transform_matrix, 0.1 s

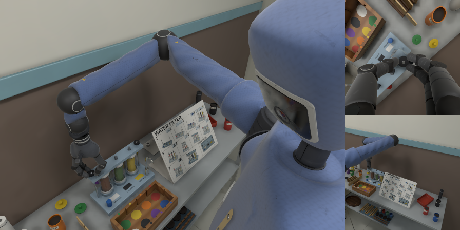R 716 -151 1063, 0 0 -100, 92 38 0, 18, tips 0 -21 176, 15 20 177, -15 20 178. Base. Camera 148 288 1822, 33 -74 -58, -91 -42 2
matrix: -0.380 0.925 -0.003 0.716 0.925 0.380 0.001 -0.151 0.002 -0.002 -1.000 1.063; gripper: 0.018; thumb: 0.000 -0.021 0.176; index: 0.015 0.020 0.177; middle: -0.015 0.020 0.178
base: 0.000 0.000 0.000

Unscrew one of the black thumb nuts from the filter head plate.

matrix: -0.716 0.698 -0.003 0.717 0.698 0.716 0.000 -0.151 0.003 -0.002 -1.000 1.064; gripper: 0.002; thumb: 0.000 -0.011 0.172; index: 0.015 0.013 0.175; middle: -0.015 0.012 0.174
